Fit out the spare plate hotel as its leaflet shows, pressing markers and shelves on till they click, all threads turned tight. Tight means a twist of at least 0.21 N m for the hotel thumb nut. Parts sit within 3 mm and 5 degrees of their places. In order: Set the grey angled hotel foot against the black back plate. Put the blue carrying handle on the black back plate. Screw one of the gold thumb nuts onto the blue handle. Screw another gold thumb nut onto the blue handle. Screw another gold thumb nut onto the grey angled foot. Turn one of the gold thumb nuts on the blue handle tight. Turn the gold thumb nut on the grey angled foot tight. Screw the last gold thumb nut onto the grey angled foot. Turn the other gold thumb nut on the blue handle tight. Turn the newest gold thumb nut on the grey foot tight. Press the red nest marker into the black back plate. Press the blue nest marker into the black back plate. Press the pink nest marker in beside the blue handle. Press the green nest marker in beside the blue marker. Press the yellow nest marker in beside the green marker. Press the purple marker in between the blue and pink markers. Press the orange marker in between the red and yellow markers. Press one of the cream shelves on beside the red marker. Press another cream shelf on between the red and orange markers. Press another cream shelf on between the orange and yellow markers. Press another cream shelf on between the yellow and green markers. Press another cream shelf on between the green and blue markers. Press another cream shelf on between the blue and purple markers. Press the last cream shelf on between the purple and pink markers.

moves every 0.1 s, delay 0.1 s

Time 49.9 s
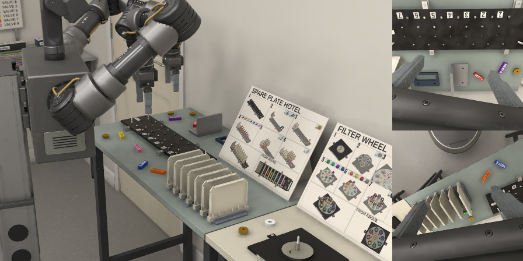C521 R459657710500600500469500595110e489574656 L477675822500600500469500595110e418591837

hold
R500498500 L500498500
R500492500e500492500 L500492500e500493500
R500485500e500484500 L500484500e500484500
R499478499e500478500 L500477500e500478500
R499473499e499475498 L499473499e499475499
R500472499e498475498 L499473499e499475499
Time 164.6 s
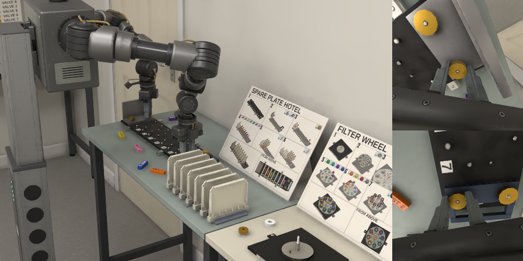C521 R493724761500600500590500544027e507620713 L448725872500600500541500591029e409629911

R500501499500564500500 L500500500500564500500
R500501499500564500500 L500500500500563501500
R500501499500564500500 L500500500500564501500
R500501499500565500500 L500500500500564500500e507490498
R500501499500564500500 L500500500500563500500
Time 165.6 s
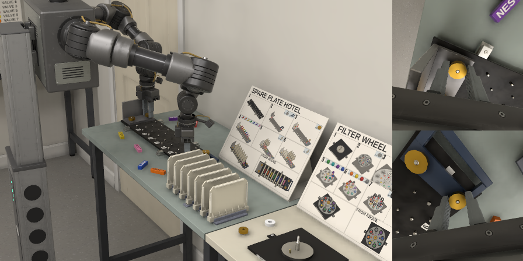C521 R493724761500600500482500402027e504631707 L448725872500600500550500413029e415619909

R500501499500564500500e500499500 L500500500500564500500
R500501499500564500500 L500500500500564500500
R500501499500564500500e499503498 L500500500500564500500e502498499
R500500499500564500500e501498500 L500500500500563500500
R500500499500564500500 L500500500500563500500e498503501
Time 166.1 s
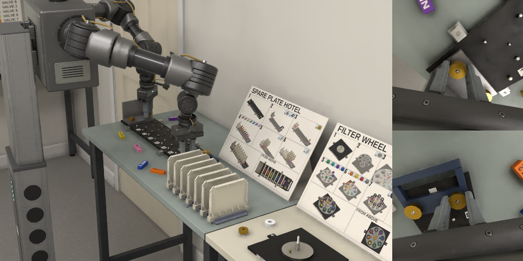C521 R493724761500600500404500472027e504631707 L448725872500600500445500417029e417616908

R500500499500564500500e499502500 L500500500500564500500
R500500499500564500500e501498501 L500500500500564500500e498502500
R500500499500561500500 L500500500500561500500e499500501
R500500499500549500500 L500500500500549500500
R500500499500534500511 L500500500500534500510
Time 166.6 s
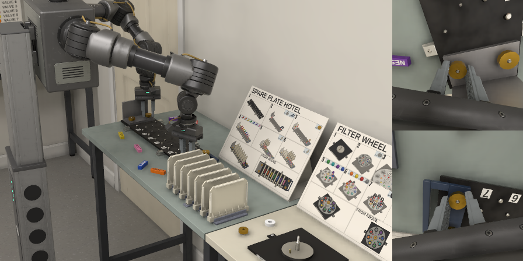C521 R493725761500600500430500572027e504631706 L448725872500600500400500509029e417616908

R500500499500518500500 L500500500500518500509
hold
hold
R499500501500496500500 L499500500500496500500
R500500501500475500500 L499500500500475500500
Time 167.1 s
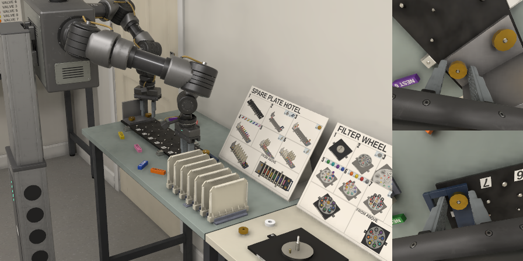C521 R493725761500600500448500585038e504632706 L448725872500600500405500531038e418615908

R500500500500452500500e503491505 L500500500500452500500
R500500500500438500500 L500500500500438500500
R499500500500435500500 L500499501500436500500
R500499500500436500500 L500500500500436500500
R500499500500436500500e503489507 L500500500500436500500
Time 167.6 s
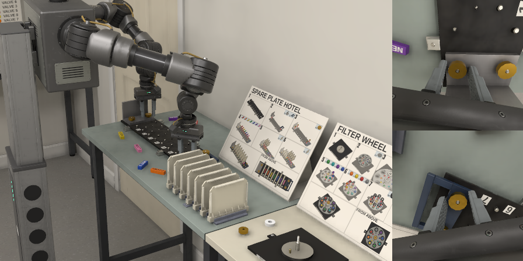C521 R493725761500600500401500514038e505628708 L448725872500600500416500447038e414620910

R500500500500436500500 L500500499500435500500
R500500500500436500500 L500500500501436500500
R500500500500435500500e503489506 L500500500501435500500e496508501
R500499500500435500500 L500500499500436500500
R500500500500435500500 L500499499500436500500
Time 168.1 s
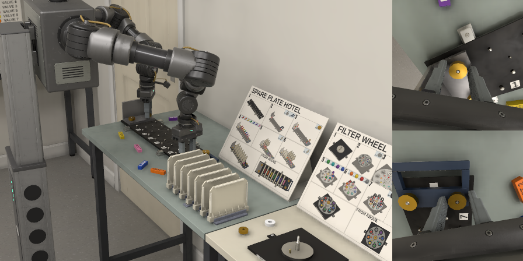C521 R493725761500600500444500417038e507623711 L448725873500600500512500401038e411625910

R500500500500435500500e502490507 L500500500500435500500
R500500500500435500500 L500500501501435500500
R500499500500436500500 L500500500500435500500e496507500
R500500499500436500500 L500500499500435500500
R500500500501435500500 L500500500500435500500
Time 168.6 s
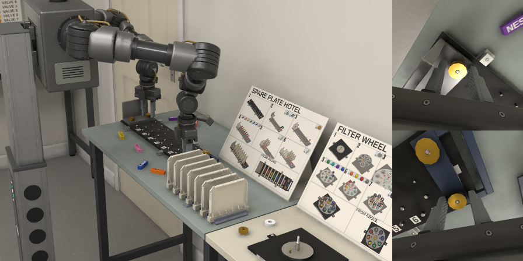C521 R493725761500600500550500413038e508618715 L448725872500600500595500467038e409629911

R499500500500435500500e501496502 L499500500500436500500
R500499500500436500500 L500500500500436500500e500500500
R500500500500435500500e500501498 L500500500500435500500
R500500500500435500500 L501499500500435500500e501500499
R499501499500435500500e499504497 L499500499500435500500e502498500
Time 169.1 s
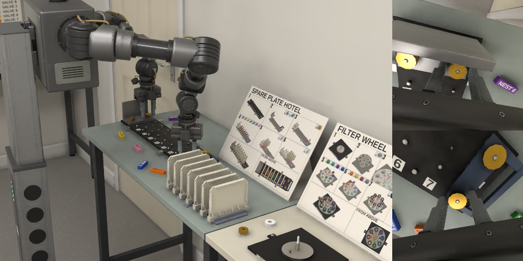C521 R493725761500600500600500508038e508616715 L448725873500600500571500571038e407632911

R500499500500435500500 L500499499500435500500
R500500499500436500500 L500500500500435500500
R500499500500438500500 L499500500500438500500e497506499
R500500500500447500500 L499500501500448500500
R500500501500460500481 L500500500500460500481
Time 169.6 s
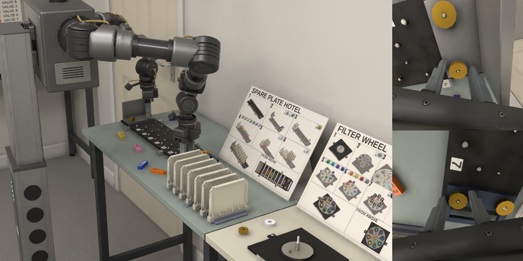C521 R493725761500600500538500592038e508614717 L448724872500600500469500595038e407633910

R500501500500478500500 L500501500500477500500
R500501500500491500500
hold
hold
hold
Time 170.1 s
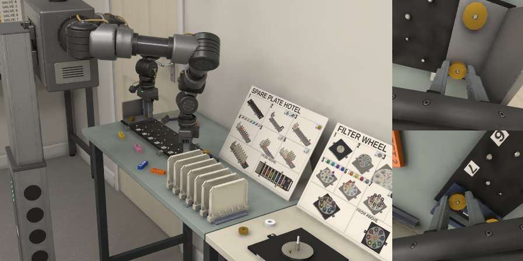C521 R493725761500600501511499599027e508613718 L447725872500600500444500583029e406634910

hold
R500500499499525500500 L500501500500525500500
R500500499499550500500 L500501500500550500500
R500500499500564500500 L500501500500564500500e505490501
R500500499500565500500 L500501500500565500500
R500500499500565501500 L500501500500565500500
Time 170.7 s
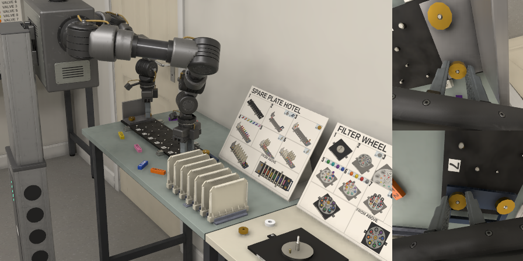C521 R493725761500600500577500564027e508617715 L447725872500600500517500599029e408631911

R500500499500565501500 L500501500500565500500
R500500499500565500500 L500500500500565500500e506491499
R500500499500564500500 L500500500500565500500
R500500499500565500500 L500500500500565500500
R500500499500565500500e498509495 L500500500500564500500e507490498
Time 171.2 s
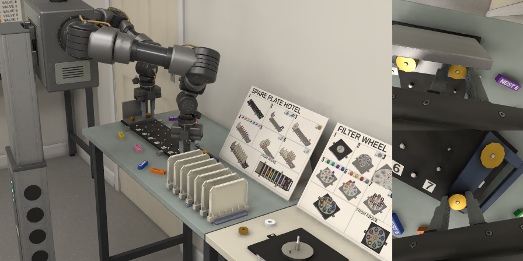C521 R493725761500600500591500458027e506623711 L448725872500600500596500527029e410627911

R499500499500564500500 L500500500500564500500
R499500499500565500500 L500500500500565500500
R499500499500565500500 L500500500500565500500
R499500499500565500500e497508495 L500500500500565500500e508490498
R499500499500564500500 L499500500500565500500
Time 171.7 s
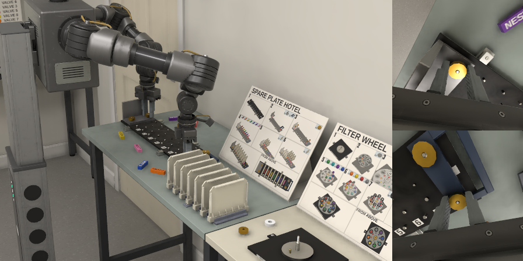C521 R493725761500600500501500400027e505628708 L448725872500600500566500425029e413622910

R499500499500564500500 L499500500500564500500
R499500499500565500500 L499500500500565500500e507490497
R499500499500565500500e498506496 L499500500500565500500
R499500499500565500500e501497500 L499500500500565500500
R499500499500565500500 L499500500500565500500e503497498
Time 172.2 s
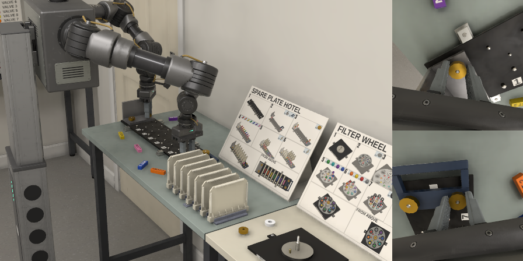C521 R493725761500600500416500446027e504632707 L448725872500600500472500404029e416617909

R499500499500564500500 L499500501500564500500
R500500499500565500500e500500499 L499500501500565500500e499500500
R500500499500565500500 L499500501500565500500e500500500
R500500499500563500500 L500500501500562500500
R500500499500552500500e498505497 L500500501500552500500
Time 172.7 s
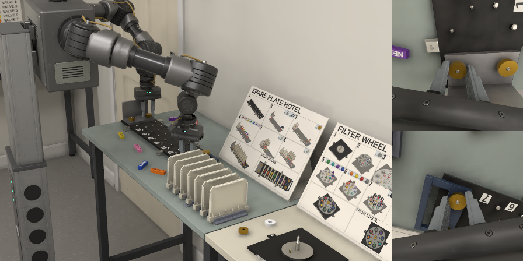C521 R493725761500600500415500552027e504631707 L448725872500600500401500484029e417616908

R500500499500539500511 L500500501500538500510
R500500499500522500500 L500500501500521500509
L500500501500508500500
hold
R500499500500496500500 L500499500500496500500
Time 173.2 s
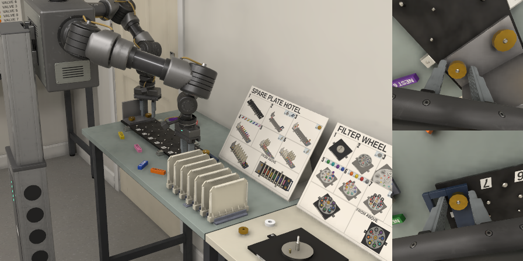C521 R493725761500600500447500585038e503633706 L448725872500600500405500530039e418614907

R500499500500477500500 L500499500500476500500
R500499501500455500500 L500500500500455500500
R499500501500442500500 L500500500500442500500
R499500501500440500500e504490505 L500500500500440500500
R500500500500439500500 L500500500501439500500
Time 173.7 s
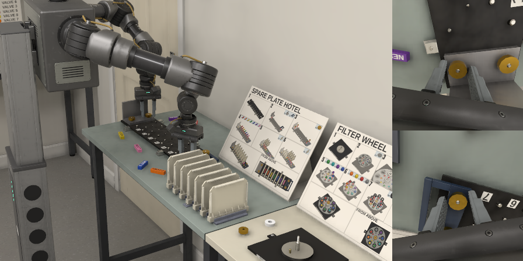C521 R493725761500600500404500530038e504631707 L448725873500600500409500459038e416618909

R500499500500439500500 L500500499501439500500e495509502
R500499500500439500500 L500500499500439500500
R500500500500440500500 L500500500500440500500
R500500500500440500500e503489505 L499500500500440500500e495508502
R500500500500439500500 L500500500500439500500
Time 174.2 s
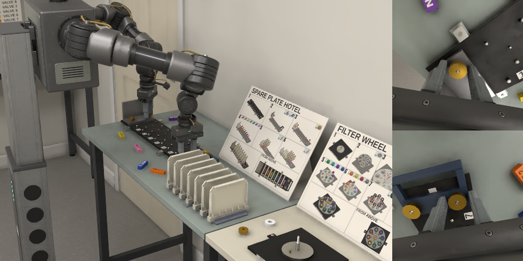C521 R493725761500600500427500432038e506626709 L448725872500600500490500401038e413623910

R500499500500439500500 L500500500500439500500
R500500500500439500500 L500500500501439500500
R500500500500439500500e503488506 L499500500501439500500
R500500499500440500500 L500500499500440500500
R500499500500441500500 L500500500500440500500e497506500
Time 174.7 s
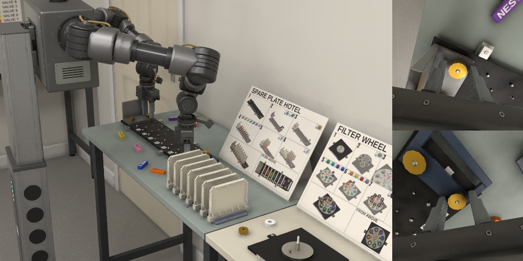C521 R493725761500600500524500403038e507621712 L448725872500600500582500442038e410627911

R499499500500440500500 L500500500500439500500
R500500500500440500500 L500500500500440500500
R500500500500439501500 L500500500500440500500
R500500500500439500500e501495501 L500500500500440500500
R500499501500439500500 L500500500500439500500e499503499
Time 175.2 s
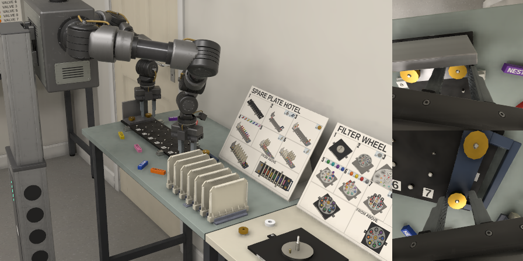C521 R493725761500600500593500462038e508617715 L448725872500600500595500532038e408631911

R500500499500440500500e500499500 L499500500500440500500e502497500
R500499500500442500500e500501498 L500500499500440500500
R499500499500454500500 L500500499500440500500
R500500500500468500481 L500500500500441500500e502498499
R500501500500484500500 L500500500500453500500
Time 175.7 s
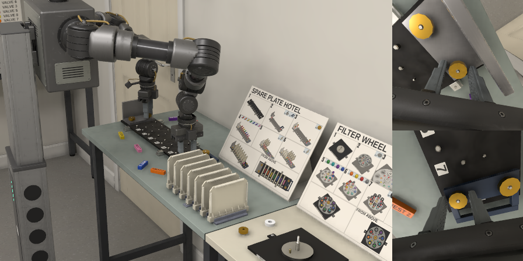C521 R493725761500600500586500551038e508617715 L448725872500600500519500598038e407632910

R500501501500494500500 L500499500500468500481
R500501500 L499501500500484501500
L500501500500494500500
hold
L500501500500500500500
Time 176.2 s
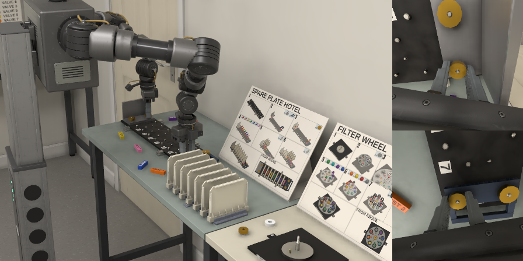C521 R493725761500600500580500560027e508616716 L448725872500600500479500598027e408632910

hold
R499501499500500500490
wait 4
R499501499500524500500 L500501500500525500500
R499501499500548501500 L500501500500550500500e505492500
R499501499500562501500 L500501500500564500500
R500500499500563500500 L500501500500566500500
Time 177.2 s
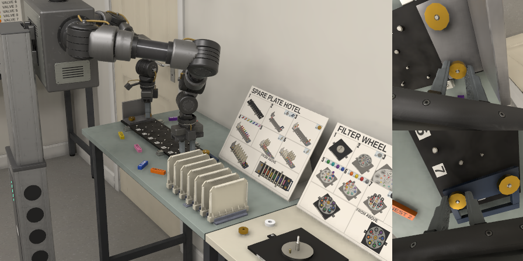C521 R493725761500600500597500523027e507619714 L448725872500600500521500598027e409629911

R500500499500563500500 L500501500500566500500e505490500
R500500499500563500500 L500501500500566500500
R500500499500563500500 L500501500500565500500
R500500499500563500500e498508494 L500501500500565500500
R500500499500563500500 L500501500500565500500
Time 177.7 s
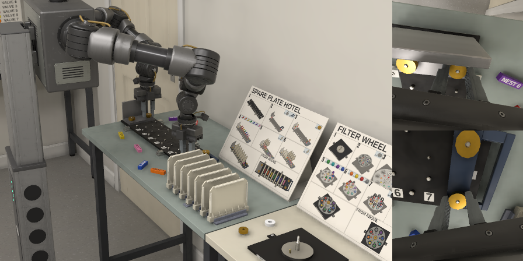C521 R493725761500600500566500425027e506624710 L448725872500600500597500523027e411625910

R500500499500562500500 L500501500500565500500e508490497
R500500499500562500500 L500501500500565500500
R500500499500563500500 L500501500500565500500
R500500499500562500500 L500500500500564500500e508488497
R500500499500562500500 L500500500500564500500
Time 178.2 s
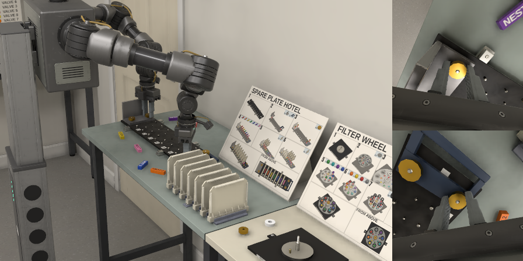C521 R493725761500600500465500406027e505630708 L448725872500600500562500422027e415620909

R500500499500563500500e497508496 L499500500500565500500
R500500499500563500500e499503497 L500500500500565500500
R500500499500563500500e501497500 L500500500500565500500e502497499
R500500499500560500500 L500500500500562500500
R500500499500548500500 L500500500500551500500
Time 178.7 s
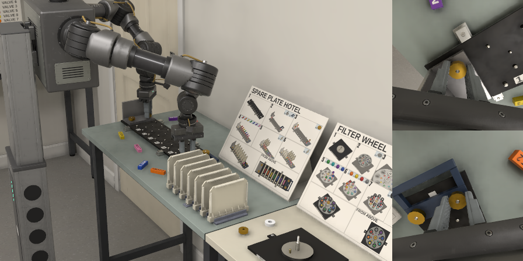C521 R493725761500600500401500486027e504631707 L448725872500600500457500410027e417616908

R500500499500533500500 L500500500500536500500e500500500
R500500499500518500500 L500500500500520500500
hold
hold
hold
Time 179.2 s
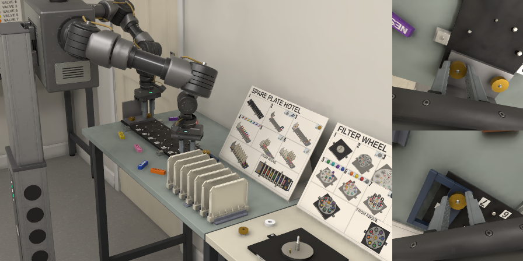C521 R493725761500600500403500525027e504633706 L448725872500600500424500435027e417616908

R500500499500502500515 L500500501500502500515
hold
hold
hold
hold
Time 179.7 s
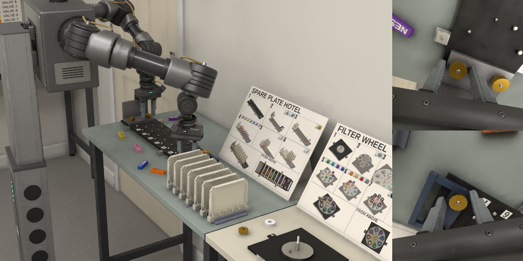C521 R493725761500600500404500526042e504633706 L448725872500600500423500436042e417616908

hold
R499493500e503490503 L499495499
R499481500e507476505 L500487499
R494470500500493500500e510463507 L503480499
R485466499500479500500e509462508 L507478499500502500500
